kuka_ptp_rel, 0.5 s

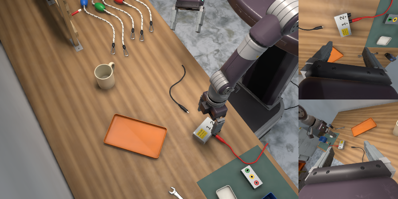R joints 35 0 51 129 -73 -60 -160, 362 -176 313, 69 52 -50, 43 -85 -30, 94. L joints -10 32 38 77 -7 25 -1, 509 123 188, 15 3 -99, 28 96 7, 94. Torso joints 819. Camera 971 422 1350, -26 -38 -88, -77 63 -4

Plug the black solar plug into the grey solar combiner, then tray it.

R: PTP_REL {A1 0.08, A2 -0.03, A3 0.02, A4 0.04, A5 -0.06, A6 -0.03, A7 -0.05}
L: PTP_REL {A1 -0.01, A2 10.08, A3 -3.20, A4 -8.01, A5 6.44, A6 7.90, A7 16.53}
